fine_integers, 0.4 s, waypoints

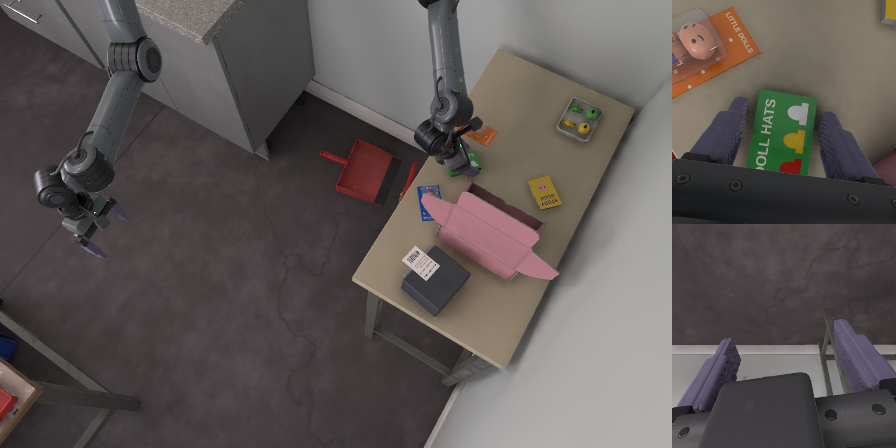R 538 -337 891, 16 16 -98, -89 45 -7, 94. L 355 560 801, -11 58 -81, 98 18 0, 69. Base. Camera 1009 213 2040, -37 -1 -93, 6 100 -4
53823,-33749,89103,-15441,24823,782,9400,35481,55985,80090,-16691,-20011,-5356,6900,0,0,0

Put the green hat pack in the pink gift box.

53828,-33746,89098,-15441,24822,783,9400,35520,55956,80114,-16697,-20019,-5354,6667,5,0,2
